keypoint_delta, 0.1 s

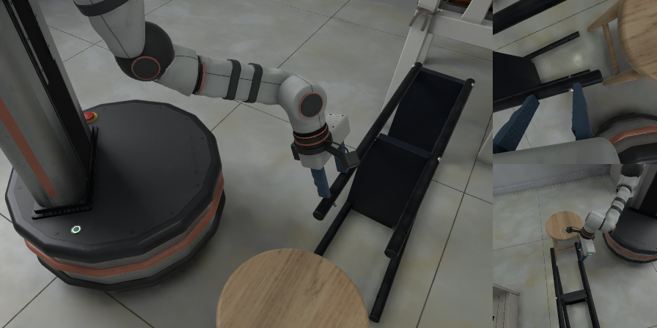R 150 605 492, 29 94 -19, -58 1 -81, 70. Camera 912, -1 73 68, 100 1 0

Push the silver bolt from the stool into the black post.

R485478500516499522485500479
